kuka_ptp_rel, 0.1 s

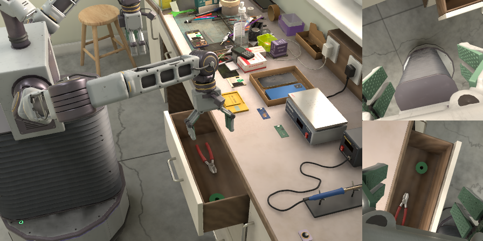R joints -33 129 32 90 103 -89 111, 583 -485 280, 1 -34 -94, -100 0 -1, 112. L joints 127 16 -91 93 -54 97 -101, 426 -59 388, 0 0 -100, 0 -100 0, 112. Torso joints 48. Camera 280 -1437 1171, 16 75 -64, 97 -25 -5

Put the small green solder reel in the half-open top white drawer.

R: PTP_REL {A1 -0.02, A2 0.15, A3 0.10, A4 -0.01, A5 0.12, A6 -0.07, A7 0.09}
